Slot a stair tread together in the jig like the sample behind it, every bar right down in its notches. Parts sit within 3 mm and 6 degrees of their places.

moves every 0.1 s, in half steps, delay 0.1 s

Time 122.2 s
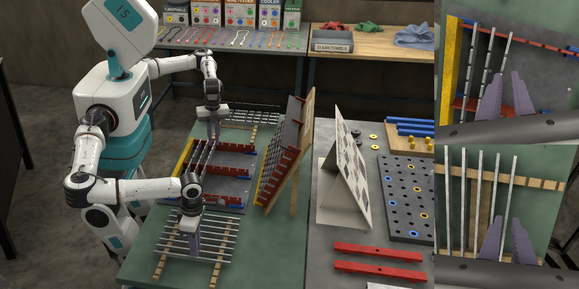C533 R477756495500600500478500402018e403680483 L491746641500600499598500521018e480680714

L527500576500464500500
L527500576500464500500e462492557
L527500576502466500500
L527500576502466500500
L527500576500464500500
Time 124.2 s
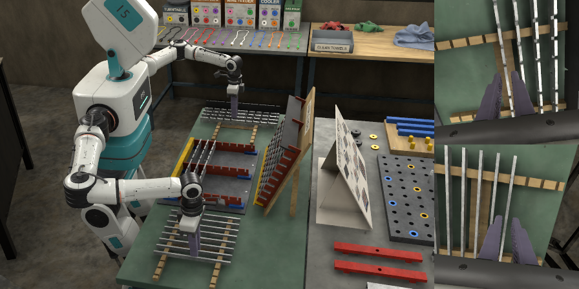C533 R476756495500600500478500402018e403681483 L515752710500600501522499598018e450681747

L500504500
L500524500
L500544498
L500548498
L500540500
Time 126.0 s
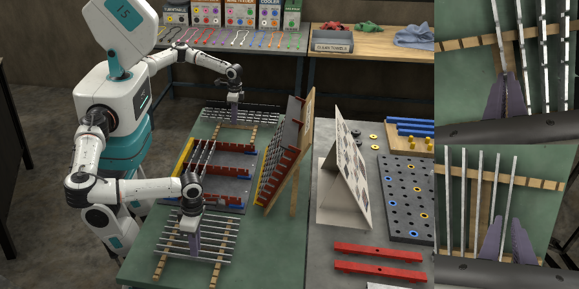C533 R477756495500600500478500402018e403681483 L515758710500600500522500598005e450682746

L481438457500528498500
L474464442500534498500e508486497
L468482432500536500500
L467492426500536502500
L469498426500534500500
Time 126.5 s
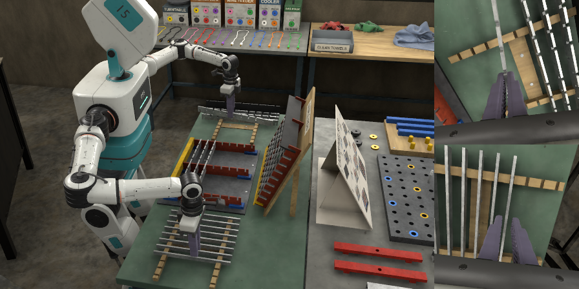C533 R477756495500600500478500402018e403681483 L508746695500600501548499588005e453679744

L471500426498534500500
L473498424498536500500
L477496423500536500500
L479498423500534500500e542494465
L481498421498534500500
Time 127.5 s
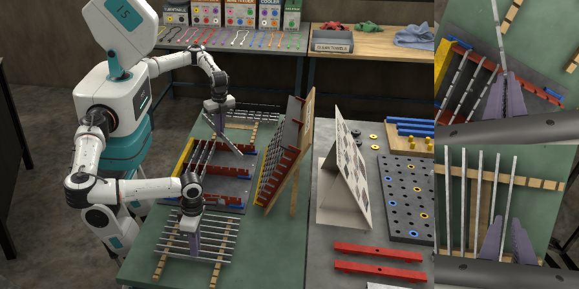C533 R477755495500600500478500402018e403681483 L497746652500600501593500537005e476680722

L487498421498534500500e534498440
L487498421498536500500e532494436
L489498421498536500500e530494432
L489498421498534498500
L487500423498534498500
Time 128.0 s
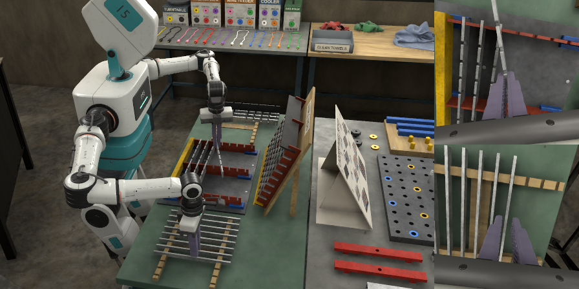C533 R477756495500600500478500402018e403681483 L493747630499600501600500504005e484680702

L487504427498532500500
L490510443500526500500
L493514460500520500500
L497510480498510500500
hold
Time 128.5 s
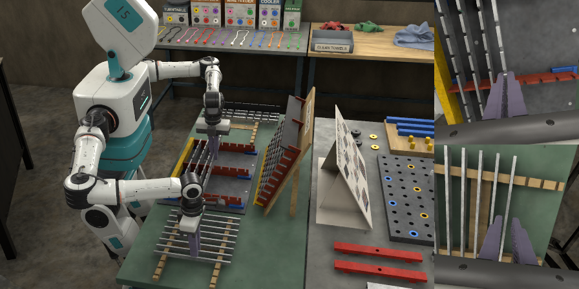C533 R477756495500600500478500402018e403681483 L491750615500600501598501479005e487682689

hold
hold
L500500500
L500504500498500500500
L500510500
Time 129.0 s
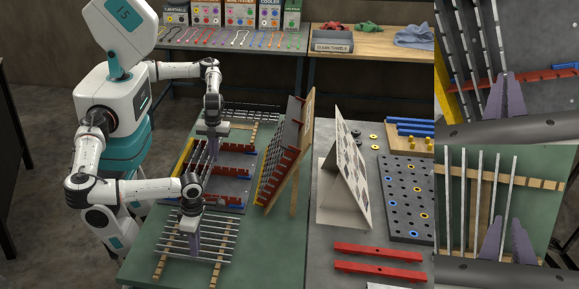C533 R477756495500600500478500402018e403681483 L491751615500600500598500479005e487682690

L500514502
L500516500
L500516500
L500514500
L500514500
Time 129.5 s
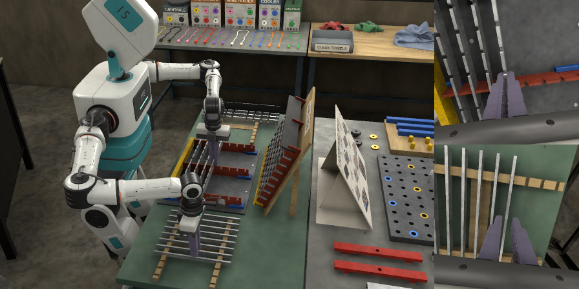C533 R477756495500600500478500402018e403681483 L491755615500600500598500479005e487685690

L500518500
L500520500
L500512500
hold
hold
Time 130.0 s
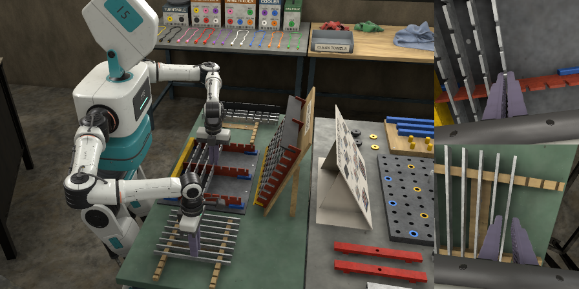C533 R477756495500600500478500402018e403681483 L491759615500600500598500479005e487687690

L500502500500500500513
hold
hold
hold
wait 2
L500482500
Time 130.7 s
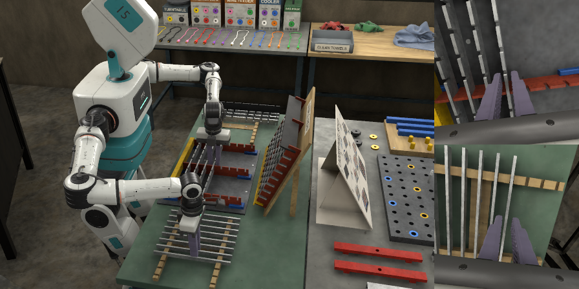C533 R476756495500600500478500402018e403681483 L491759615500600500598500479018e487687690

L500452500
L503440516500492500500e499464518
L511448541500478500500e495466542
L516466565500468500500
L519484579500466502500
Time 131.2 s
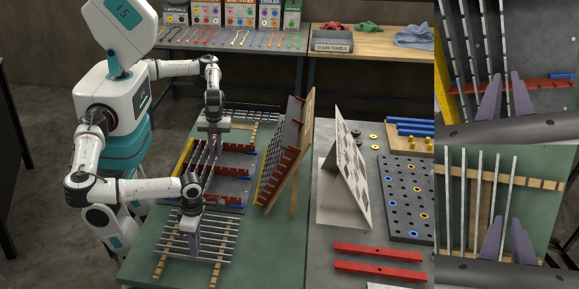C533 R476756495500600500478500402018e403680483 L493748621500600499599500490018e486681694

R500498500 L521492583500466502500
L522500585502464500500
L522502585502464500500
L522500585502464500500
L522500585500464500500e462492567
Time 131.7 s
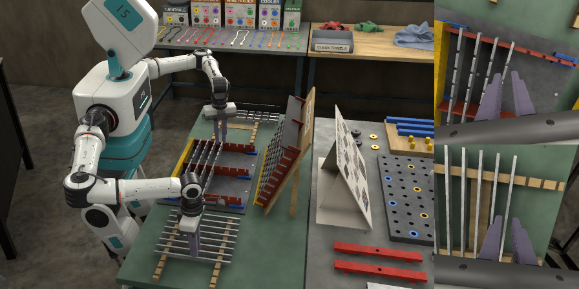C533 R476756495500600500478500402018e403680483 L499746646500600500596500527018e477680718

L522500585500464500500
L522498585502466500500
L522498585502466500500
L522500585500464500500
L522502585500464500500
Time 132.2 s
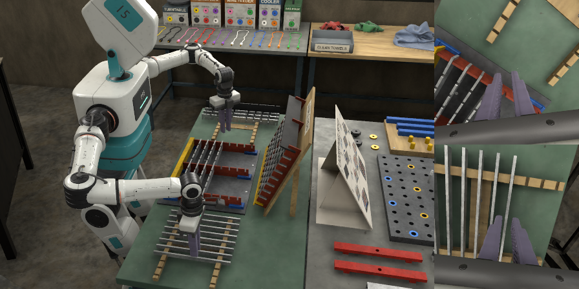C533 R476756495500600500478500402018e403681483 L505746670500600499581500558018e465680734

L522500585502464500500
L522500585502464500500
L524500585500466500500
L522500585500466500500e466494526
L522500585502464500500e469492522
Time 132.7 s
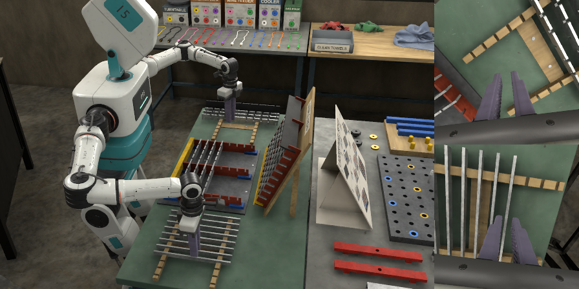C533 R476755495500600500478500402018e403681483 L511746694500600499557500582018e454680744

L522500585502464500500e473496518
L521506583500466500500
L521514581500466500500
L516522565502470500500
L511528541502476500500
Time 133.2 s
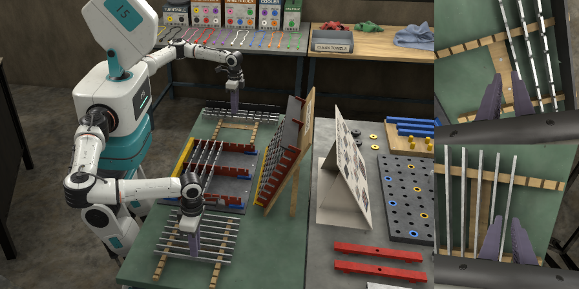C533 R476756495500600500478500402018e403681483 L516749715500600500528500596018e448680747

L505524520502486500500
L503512508
hold
L500500498500500500500
hold
L500512498
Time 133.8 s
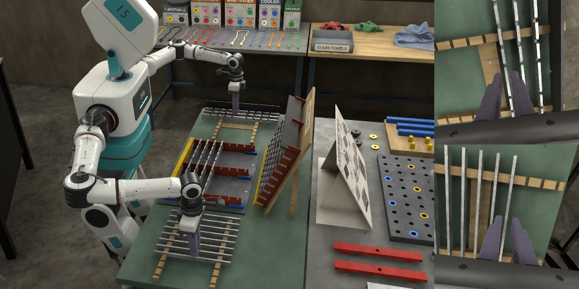C533 R476756495500600500478500402018e403681483 L517752718500600500522500598018e448681747

L500534500500500498500
L500548500
L500546500
L500532500
L500514500
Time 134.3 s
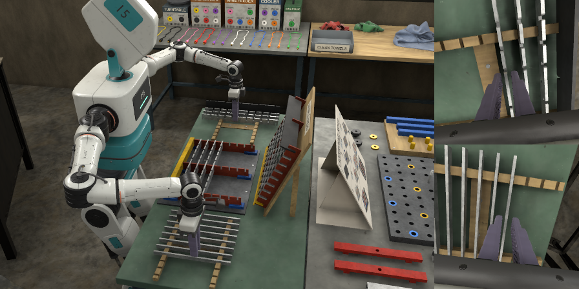C533 R476756495500600500478500402018e403681483 L517762718500600500522500598018e448683747

hold
hold
L500500500500500500482
hold
hold
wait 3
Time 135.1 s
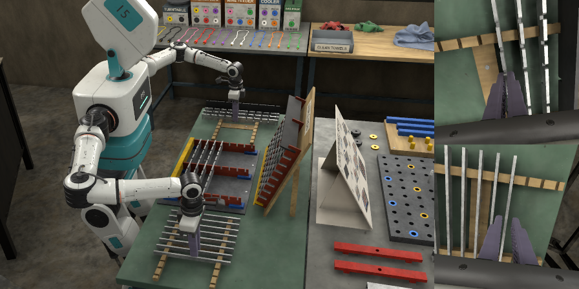C533 R476756495500600500478500402018e403681483 L517763718501600500522500598005e448683747

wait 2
L500478500
L500442500
L497422486500508500500
L488428463500522500500
L480450439500532500500e508484497
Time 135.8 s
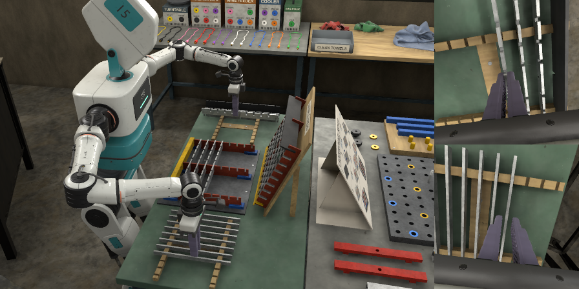C533 R476756495500600500478500402018e403681483 L516753717500600500524500597005e448681748

L475474425500536500500e514488493
L473490418498536500500e517498489
L473496418498534500500e521498489
L475498417500534500500
L478498415500536500500
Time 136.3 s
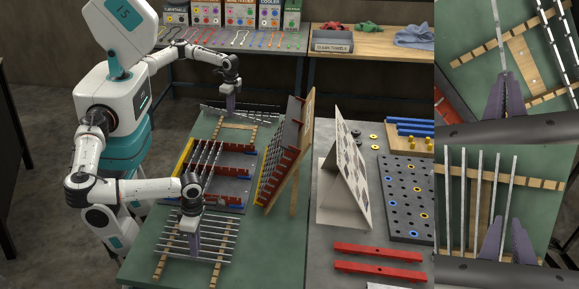C533 R476756495500600500478500402018e403681483 L509746695500600500557500582005e454679744

L480498413500536500500
L482498415498534500500
L484498415498534500500
L486498413498536500500
L488498413500536498500e547494451
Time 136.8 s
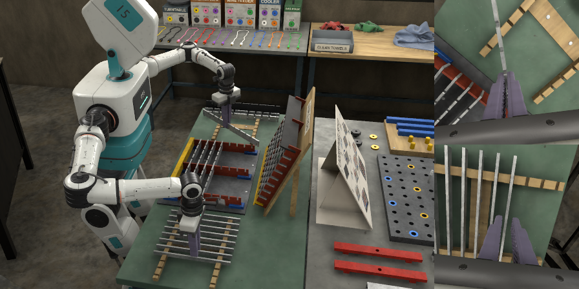C533 R476756495500600500478500402018e403681483 L504747671500600500581500558005e466680733

L490496412500534498500
L492496414498534500500
L492498414498536500500
L492498412500536500500
L492498412500534500500
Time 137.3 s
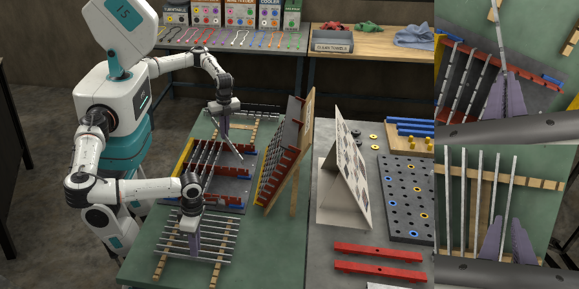C533 R477756495500600500478500402018e403681483 L502747649500600501595500531005e477680720

L492498412498534500500e531496428
L492498412498536498500e526496430
L492498414498536498500e521500428
L493502416498534500500e517502427
L493508428498528500500e512504435
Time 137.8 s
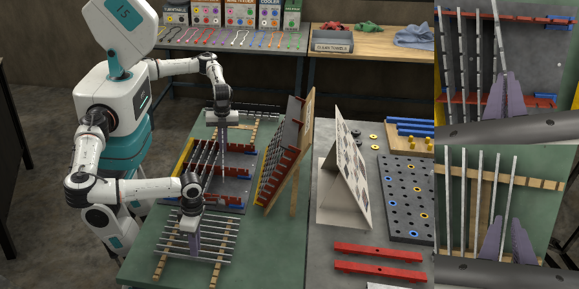C533 R477755495500600500478500402018e403680483 L500747625500600501600500496005e486680698

L495514448498522498500e507504451
L498512472498514498500
L499504490
hold
hold
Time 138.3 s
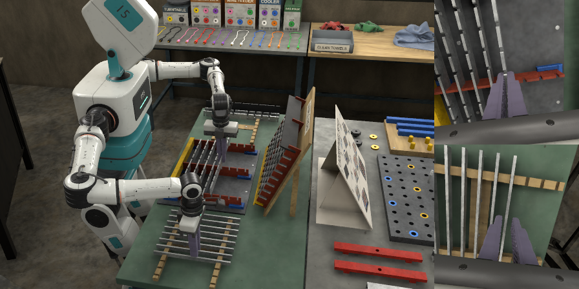C533 R477756495500600500478500402018e403681483 L499750613501600500598499479005e487681687

hold
L500502500500500502500
L500506500498500504500
L500510500
L500512500
L500516500
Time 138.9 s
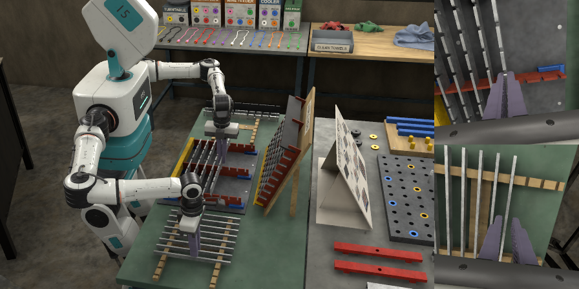C533 R477756495500600500478500402018e403681483 L499751613499600499598501479005e487682687

L500516500
L500514500
L500514500
L500516500
L500518500
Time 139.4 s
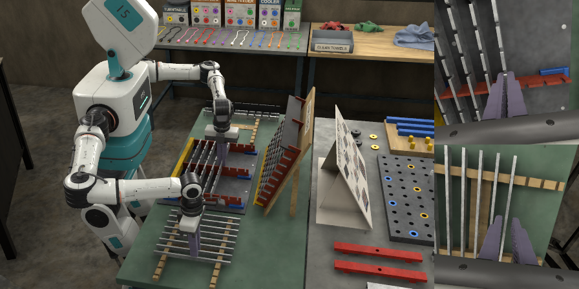C533 R476756495500600500478500402018e403681483 L499757613499600500598501479005e487686687

L500512500
hold
hold
L498502500500500500513
hold
hold
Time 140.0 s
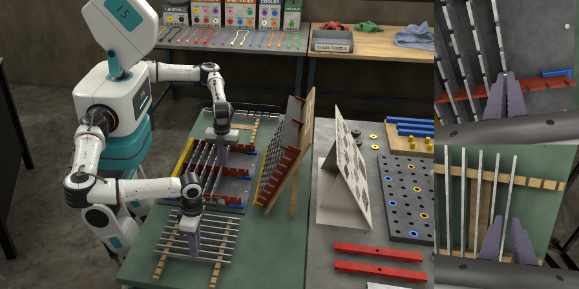C533 R476756495500600500478500402018e403681483 L499759613500600500598500479005e487686687

hold
L500502500
hold
L500482500
L500450500
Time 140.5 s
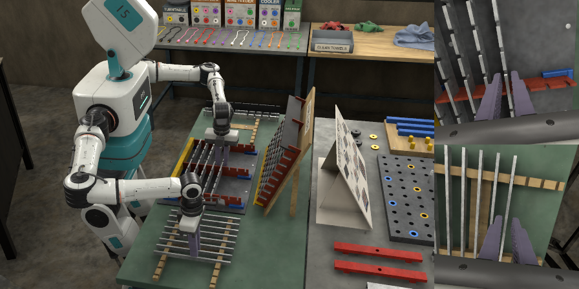C533 R476756495500600500478500402018e403681483 L499759613499600500598501479018e487687687

L505438516500492500500
L509446546500478500500
L513464571500468500500
L516482585500466500500e483486579
L516496593502464500500e477490582
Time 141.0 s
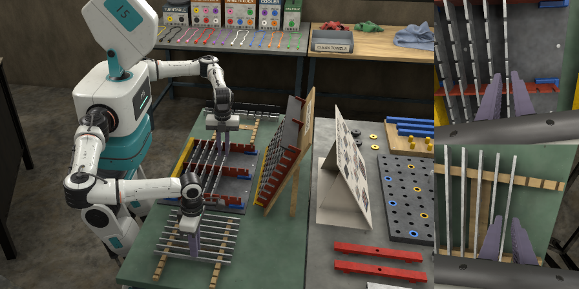C533 R476756495500600500478500402018e403681483 L501746624500600499600500496018e485680701

L516500593502464500500e473496578
L516500593500464502500e469500574
L516500593500464502500e465498572
L516500593502464500500
L516500593502464500500
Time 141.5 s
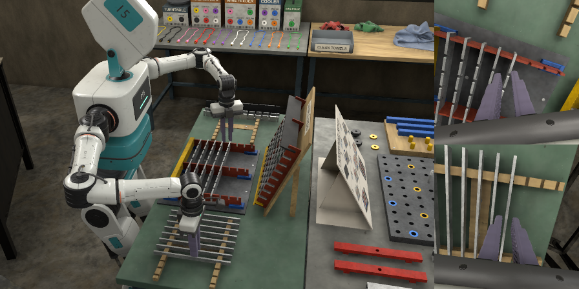C533 R476756495500600500478500402018e403681483 L505746650500600499595500531018e475679722

L516500593500466500500
L516500593500466500500
L516500593502464500500
L518500593502464500500
L518500593502464500500
